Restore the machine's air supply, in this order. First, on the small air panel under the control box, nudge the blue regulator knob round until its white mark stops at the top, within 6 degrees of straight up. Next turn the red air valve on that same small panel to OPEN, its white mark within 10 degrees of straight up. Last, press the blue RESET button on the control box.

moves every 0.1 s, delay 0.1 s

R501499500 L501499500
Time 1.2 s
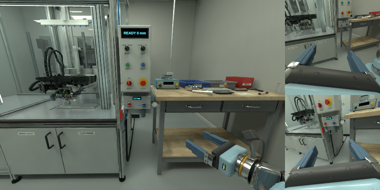C514 R553565338454507589589497546094e508546254 L377558241526507596593526473094e440550169

R501500501
R502501506499501498500
R505504515498501496500e506498503
R508507525498502493500e512497504
R510511535497503490500e515497507
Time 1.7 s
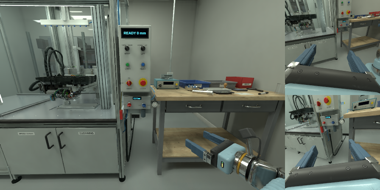C514 R554566341455509589589495545094e509546255 L377558241526507596593526473094e440550169

R509512544497504487500e517496510
R508514552497504484500e520496512
R506514558498504482500e522496515
R501514564498504479500e523497517
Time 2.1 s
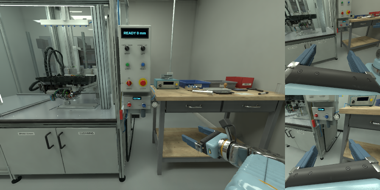C514 R557571359462521590589481542094e517544259 L377558241526507596593526473094e440550169

R495512567500504477500e522497519
R487508568502503476500e521498522 L500498500
R479504568503503475500e521499524
R471499564504503475500e519500524
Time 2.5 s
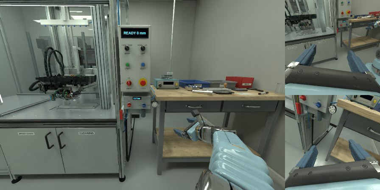C514 R554577387474531591580454539094e527543268 L377558241526507596593526473094e440550169

R463494558506502477500e516500525
R457489551507502479500e513501526
R454485544508502480500e511502525
R453482535508502482500
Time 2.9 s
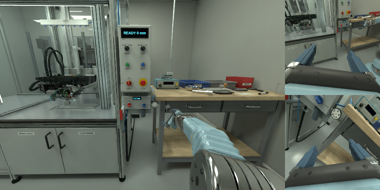C514 R540576412487532594560427533094e534543279 L377558241526507596593526473094e440550169

R454481526508503486500
R457480519507503488500
R461481512506502490500e504503517
R469484507505502493500e504503514
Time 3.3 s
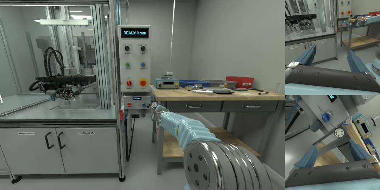C514 R520569424496523597543413522094e536544289 L377558241526507596593526473094e440550169

R475487504504501495500
R485491502502501497500
R492494500
hold
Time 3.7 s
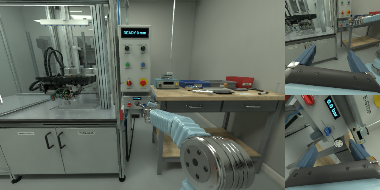C514 R510565426500519598536408517094e537545294 L377558241526507596593526473094e440550169

R500498500501500500500
hold
hold
R498501502501500500460
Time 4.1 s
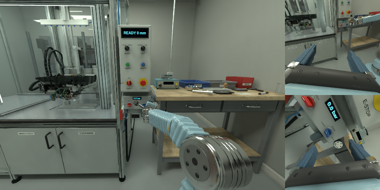C514 R509564426501518598536408516094e537545294 L377558241526507596593526473094e440550169

R493503507504500499460
R487506516508499498460
R482507523512499498460
R484506527511498499473
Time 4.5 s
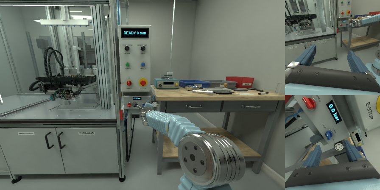C514 R506566430501512599534407511062e537546299 L377558241526507596593526473094e440550169

R490502526508499499500
R497499519505500499500
R499499512
R501498505
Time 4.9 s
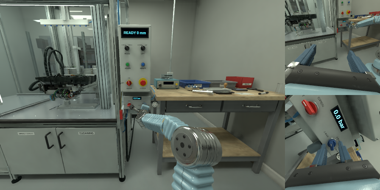C514 R501568440500501600533405501035e536550311 L377558241526507596593526473094e440550169

hold
hold
R501499499500500500464
hold
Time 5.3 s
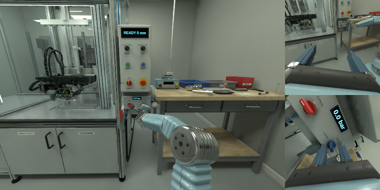C514 R501568442500500600533405500035e536551313 L377558241526507596593526473094e440550169

hold
hold
hold
hold
hold
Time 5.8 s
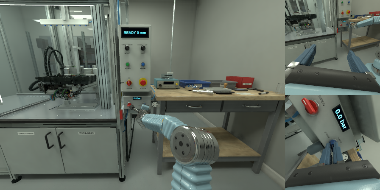C514 R501569441499501600533405501011e536551312 L377558241526507596593526473094e440550169

hold
R502494500501500500512
hold
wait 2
R501500501500500501500
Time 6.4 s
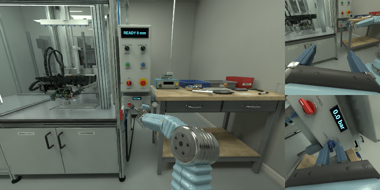C514 R502568442499500600533405500023e536551313 L377558241526507596593526473094e440550169

R502500504501500502500
R504500507
R504500507
R503499505
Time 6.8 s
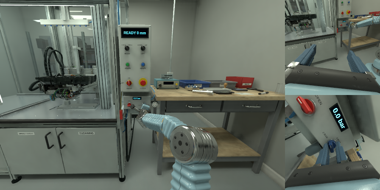C514 R502568443499499600534406500023e536552314 L377558241526507596593526473094e440550169

hold
hold
R500498499500500500477
hold
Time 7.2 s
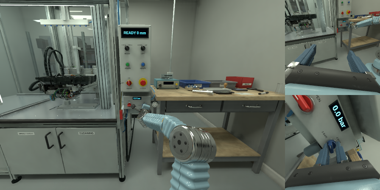C514 R503569445499499600534406499023e536552315 L377558241526507596593526473094e440550169

hold
hold
hold
hold
R502495499501500508500
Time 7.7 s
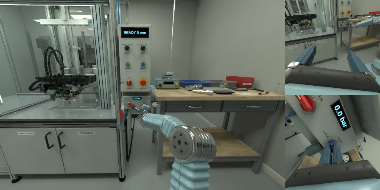C514 R503569445499500600534406501011e536552315 L377558241526507596593526473094e440550169

R502494499501500517500
R502494499501500526500
R502494499501500534500
R502494499501501540500
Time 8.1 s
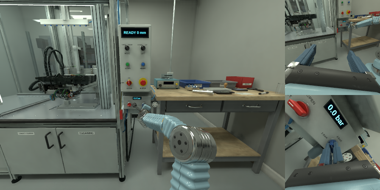C514 R503570445499501600554416501011e536552315 L377558241526507596593526473094e440550169

R502494499501501542500
R502494499502501541500
R502494499502501537500
R502494499502502533500
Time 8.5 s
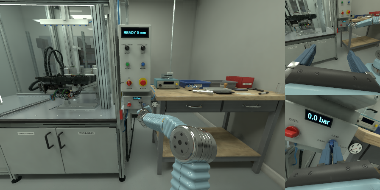C514 R502570445498501600591458502011e537552315 L377558241526507596593526473094e440550169

R502494499501502526500
R502494499502502518500
R502494499502502511500
hold
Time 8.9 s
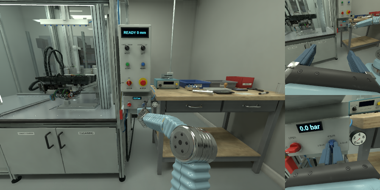C514 R502570445498501600600495502011e537552315 L377558241526507596593526473094e440550169

R502494499502502502525
hold
hold
hold
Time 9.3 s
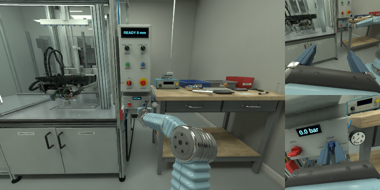C514 R503568445499500600600500501026e537552315 L377558241526507596593526473094e440550169

hold
hold
hold
hold
R501498499
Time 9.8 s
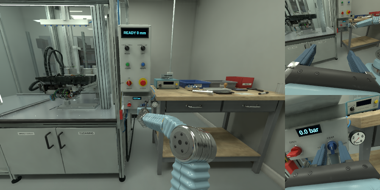C514 R503568445500499600600500500036e537552315 L377558241526507596593526473094e440550169

hold
R501497499
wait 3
R500499493
R498499488500500498500
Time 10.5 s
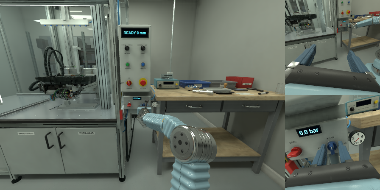C514 R503568445500499600600500500036e537552315 L377558241526507596593526473094e440550169

R495498483500500487500
R490498481499500476500
R485498481500500469500
R481498484500500467500
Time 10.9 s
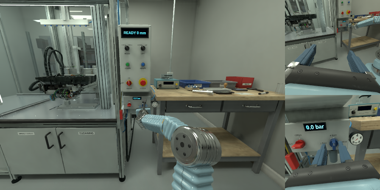C514 R500568438500500600598483500036e536550310 L377558241526507596593526473094e440550169

R477499488500500466500
R475498492500500466500
R474499496499500466500
R473499499499500466500
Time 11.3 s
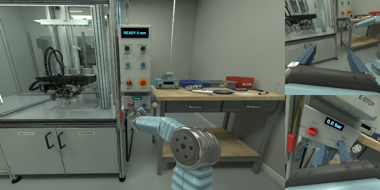C514 R491568433500499600579438500036e535550310 L377558241526507596593526473094e440550169

R474499504500499466500
R476499508500499466500
R478499511500500466500
R481498514500500467500
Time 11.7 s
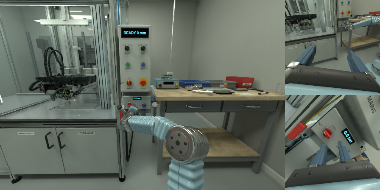C514 R480569435499500600539408501036e532552317 L377558241526507596593526473094e440550169

R486498517500499475500
R491498518501499484500e494511519
R496499514501500492500e497510515
R499499509500500498464
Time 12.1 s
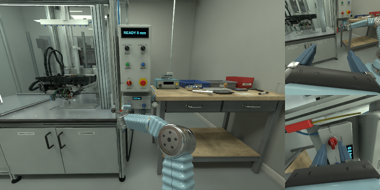C514 R473569442499500600503400500036e529557325 L377558241526507596593526473094e440550169

R500497503500500500500
hold
hold
hold
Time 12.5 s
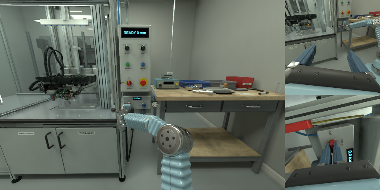C514 R473568444499500600501400500011e528558328 L377558241526507596593526473094e440550169

hold
R500500499500500508500
R500499499500500517500
R500499499500500527500
R500499499500500535500
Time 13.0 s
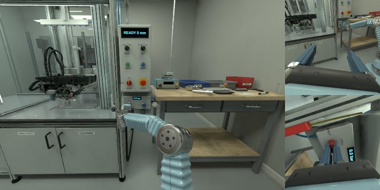C514 R473568444499500600512401500011e528558328 L377558241526507596593526473094e440550169

R500500499500500542500
R500500500501500545500
R500500500501500546500
R500500500501500546500
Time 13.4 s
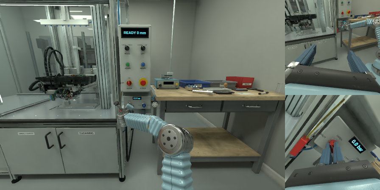C514 R473568444499501600563422501011e529559329 L377558241526507596593526473094e440550169

R500500499501500542500
R500500499501500537500
R500500499501500531500
R500500499501501524500
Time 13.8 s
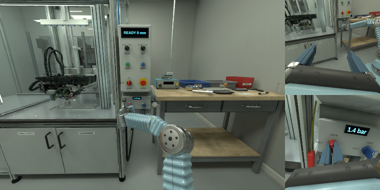C514 R473568444499501600596473502011e530560329 L377558241526507596593526473094e440550169

R500500499501501517500
R500500499501501510500
hold
R500500499501501501525
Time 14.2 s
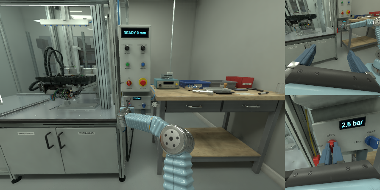C514 R473568444498501600600499502011e531560330 L377558241526507596593526473094e440550169

hold
hold
hold
R501498500
